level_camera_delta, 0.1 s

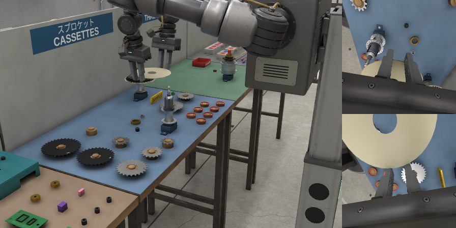R -29 419 1518, -10 99 -12, -82 -1 58, 22. L -121 419 1380, 9 99 13, -82 0 57, 22. Base. Camera 648, 0 38 93, 100 0 0

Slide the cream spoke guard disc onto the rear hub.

R491503498498499500499 L496503509501500498499 B502500500
